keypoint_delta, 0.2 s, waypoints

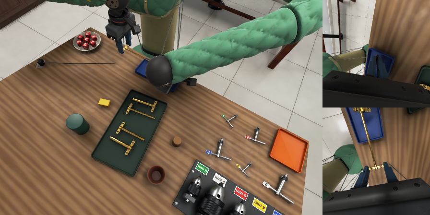R -131 526 537, -2 100 0, -52 -1 -85, 41. L 70 566 407, 28 83 48, -45 55 -70, 5. Camera 604, 3 89 45, 100 -3 0

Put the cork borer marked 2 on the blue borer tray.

R502525500496500490505500508 L501500500501497504496503497
